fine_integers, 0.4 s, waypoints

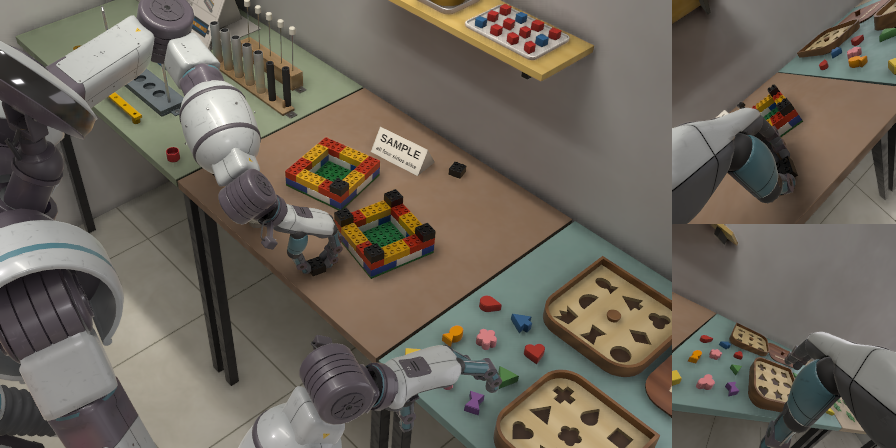R 599 -497 187, 37 -4 -93, 92 -11 37, 119, tips 21 -14 152, 30 130 154, 6 130 154. L 623 11 25, 6 0 -100, -100 5 -6, 26, tips 22 -35 153, 30 -81 154, 6 -81 154. Base. Camera 95 -1107 1281, 34 65 -68, 89 -46 -1
59856,-49690,18695,21179,18809,3675,11900,2134,-1362,15190,2993,12964,15358,577,13031,15450,62284,1070,2478,-21397,22399,-582,2563,2163,-3542,15274,2977,-8144,15421,584,-8147,15414,0,0,0

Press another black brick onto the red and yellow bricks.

59947,-49670,18697,21178,18808,3676,11900,2125,-1353,15192,2996,12954,15362,572,13023,15453,63212,2842,7478,-21299,22494,-589,1067,2422,-6228,14390,2904,-6459,14929,599,-7165,15103,-40,0,0
